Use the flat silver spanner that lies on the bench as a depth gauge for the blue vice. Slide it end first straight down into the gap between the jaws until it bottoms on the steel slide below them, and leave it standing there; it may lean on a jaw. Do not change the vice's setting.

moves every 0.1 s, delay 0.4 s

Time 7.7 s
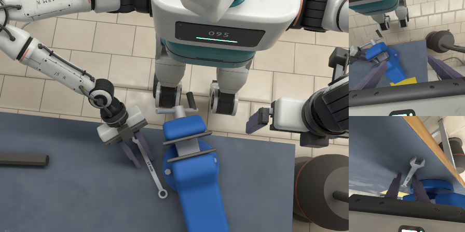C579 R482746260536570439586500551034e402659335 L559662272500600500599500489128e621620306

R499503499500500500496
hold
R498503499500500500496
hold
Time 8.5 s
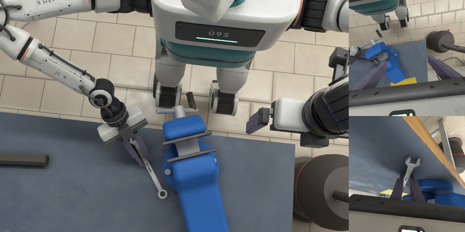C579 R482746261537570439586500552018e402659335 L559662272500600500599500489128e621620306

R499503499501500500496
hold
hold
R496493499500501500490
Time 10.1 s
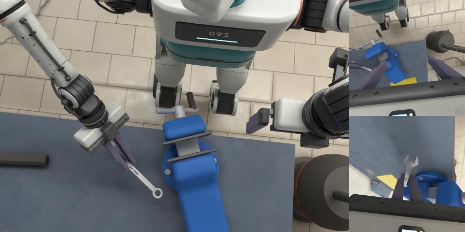C579 R472721257534574442563528573014e418626346 L559662272500600500599500489128e621620306

R494473494493483515500
R493463492491476521500
R496458492490473524500
R500457493489473524500
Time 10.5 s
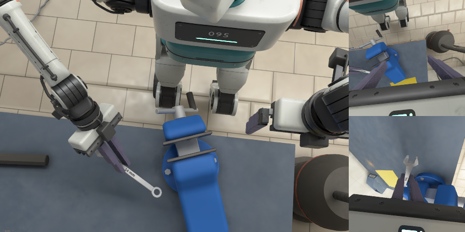C579 R470715255534575443547539579014e411633351 L559662272500600500599500489128e621620306

R504457495489473524500
R508457497489473524500
R513458500489472524500
R518460503489472523500
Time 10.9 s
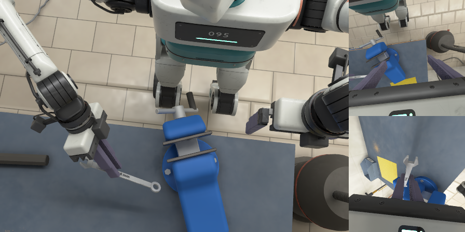C579 R468699252530577444502558581014e408637353 L559662272500600500599500489128e621620306

R523463507489473523500
R528467510489473523500
R534473513489473524500
R538479514489473524500
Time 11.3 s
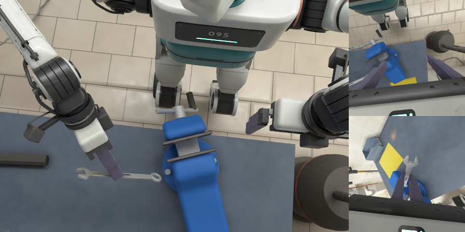C579 R472680251525578443448560561014e412632351 L559662272500600500599500489128e621620306

R542486516490473523500
R544493517490473522500e518487490
R543499516491475521500e516490486
R539504514492478518500e515494482
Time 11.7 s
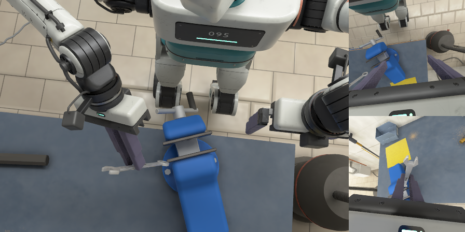C579 R484667255521578440415545528014e418624350 L559662272500600500599500489128e621620306

R532507511494485512500e513496483
R523507508497492506500e508499484
R511504504e503502489
Re500502496
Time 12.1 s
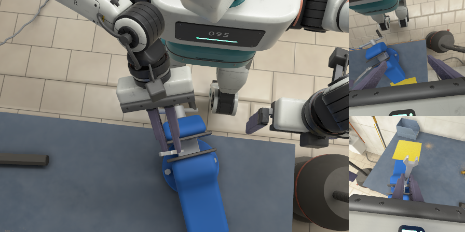C579 R504664263518575436402508482014e427617346 L559662272500600500599500489128e621620306

R500500500
hold
R500501500
R500504500
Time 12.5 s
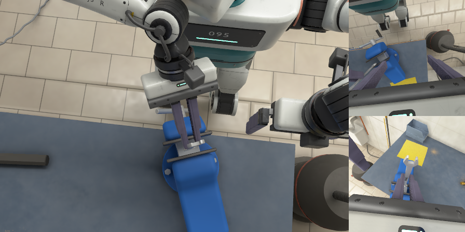C579 R513667266518574435404499471014e431616340 L559662272500600500599500489128e621620306

R500509500500501500500e500502495
R500515500500502500500e499504492
R499520500500502500500e499505491
R500523500e499505491
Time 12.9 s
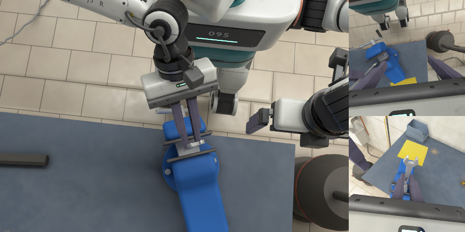C579 R513667266519574435404499471014e431617340 L559662272500600500599500489128e621620306

R500525500e498506489
R500526498e498509485
R501525496e498511481
R501522497e498512481
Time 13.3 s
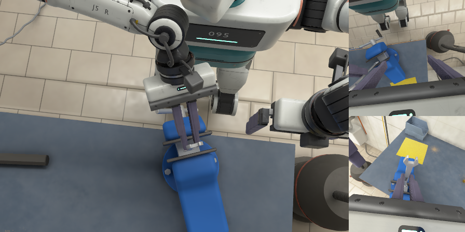C579 R513674266517574435404499473014e431618337 L559662272500600500599500489128e621620306

R500518498e498511484
R500512499e498509489
R500507499e499506494
R500504500
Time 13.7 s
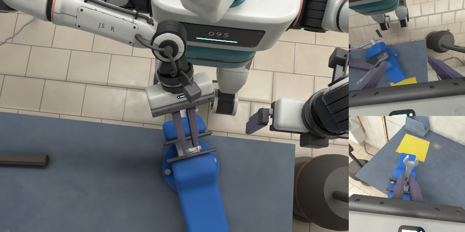C579 R513685265517574435404499473014e430622330 L559662272500600500599500489128e621620306

hold
hold
R500504499501500500540
R500504499501500500540
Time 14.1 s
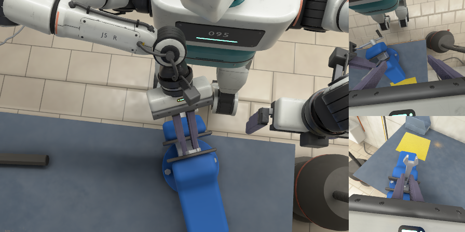C579 R513689265517574435404499474014e429625325 L559662272500600500599500489128e621620306

R500504499501500500540
R500504500501500500540
R500504499501500500537
hold
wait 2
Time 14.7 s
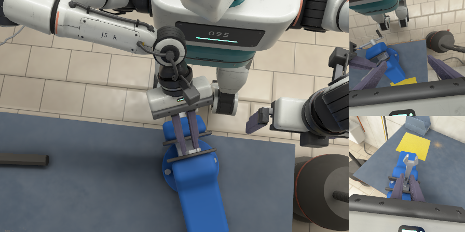C579 R513690265517574435404499474029e429626325 L559662272500600500599500489128e621620306

R500499502
R498497507
R496495513
R493492519
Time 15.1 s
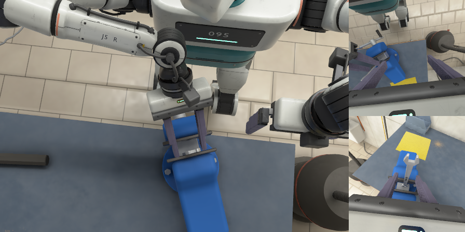C579 R513691264517574435404500474055e429626325 L559662272500600500599500489128e621620306

R490487524
R485482527e482502523
R482480528500500501500e480505525
R482480526e481507524
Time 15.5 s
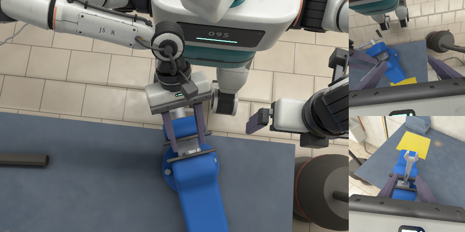C579 R512689269517574435404500474055e428625327 L559662272500600500599500489128e621620306

R485482523
R488486517
R492491511
R496496505
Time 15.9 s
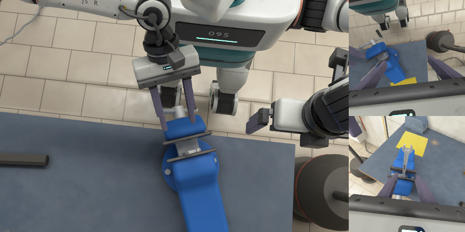C579 R505681280517574435404499473055e421626337 L559662272500600500599500489128e621620306

R499499501
hold
hold
hold
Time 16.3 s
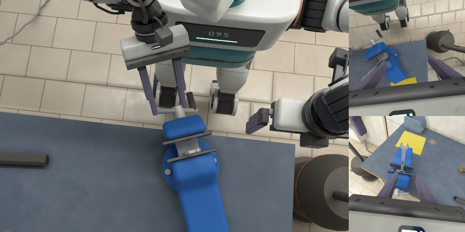C579 R501675287517574435404499473055e415629345 L559662272500600500599500489128e621620306

hold
R500500500
hold
hold
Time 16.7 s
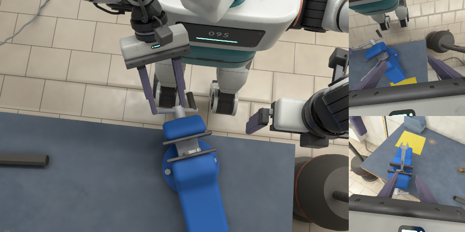C579 R501675287517574435404499474055e415629345 L559662272500600500599500489128e621620306

hold
hold
hold
hold
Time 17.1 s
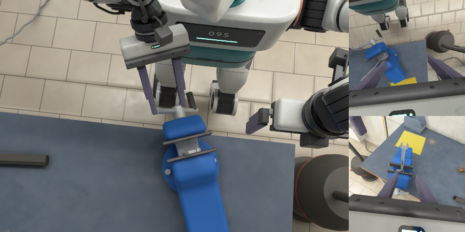C579 R501675287517574435404499474055e415629345 L559662272500600500599500489128e621620306

done
